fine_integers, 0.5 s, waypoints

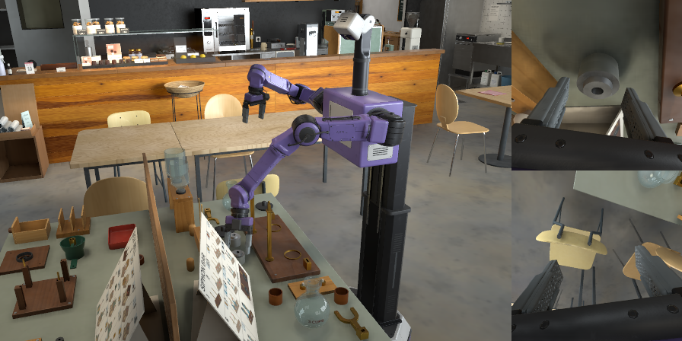R 361 -422 390, 7 -13 -99, 89 45 0, 94. L 608 152 51, 20 34 -92, -86 52 1, 68. Base. Camera 959 1554 917, -27 -89 -36, -95 30 -2
36057,-42230,38954,15772,25668,-1184,9400,60754,15197,5150,-13662,24206,2869,6800,0,0,0

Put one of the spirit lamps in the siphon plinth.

36029,-42225,38959,15774,25668,-1184,9400,60707,15226,2675,-13639,24188,2830,6800,2,0,0
